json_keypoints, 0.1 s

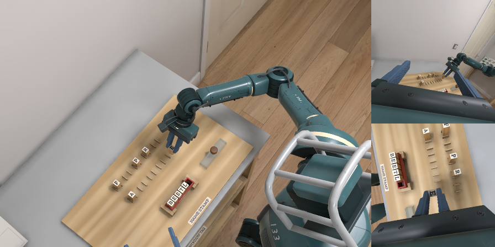R 488 -199 97, 12 38 -92, 95 -30 0, 19. L 412 167 314, 64 -76 -7, -75 -65 10, 110. Base. Camera 224 457 1628, 15 -44 -89, -94 -34 1
{"right": {"points": [473.2, -244.0, 207.6, 469.5, -192.9, 97.4, 506.5, -204.7, 97.5]}, "left": {"points": [334.7, 258.1, 322.7, 363.0, 124.6, 321.0, 461.1, 208.8, 307.6]}, "base": [0.0, 0.0, 0.000]}

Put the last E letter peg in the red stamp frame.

{"right": {"points": [437.4, -212.6, 213.6, 442.2, -164.2, 103.5, 461.3, -170.3, 103.5]}, "left": {"points": [334.7, 258.2, 322.6, 363.0, 124.7, 321.0, 461.1, 208.9, 307.5]}, "base": [-0.2, 0.0, 0.000]}
